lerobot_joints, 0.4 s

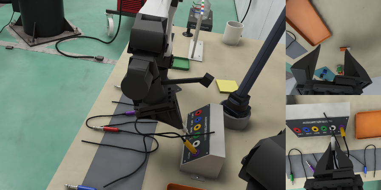R joints 40 15 97 65 67 81, 256 2 111, -20 33 -92, 66 74 12, 12. L joints 1 24 73 82 91 0, 398 297 129, 1 1 -100, 1 100 1, 75. Camera 671 328 582, -52 -60 -61, -80 60 9
{"right_j1.pos": 39.9, "right_j2.pos": 14.9, "right_j3.pos": 96.9, "right_j4.pos": 64.6, "right_j5.pos": 67.2, "right_j6.pos": 80.8, "right_grip.pos": 16, "left_j1.pos": 0.8, "left_j2.pos": 24.4, "left_j3.pos": 72.8, "left_j4.pos": 82.2, "left_j5.pos": 90.8, "left_j6.pos": 0.4, "left_grip.pos": 100}

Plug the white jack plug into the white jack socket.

{"right_j1.pos": 40.4, "right_j2.pos": 15.3, "right_j3.pos": 97.0, "right_j4.pos": 64.0, "right_j5.pos": 67.2, "right_j6.pos": 81.2, "right_grip.pos": 2, "left_j1.pos": 0.8, "left_j2.pos": 24.4, "left_j3.pos": 72.8, "left_j4.pos": 82.2, "left_j5.pos": 90.8, "left_j6.pos": 0.4, "left_grip.pos": 100}
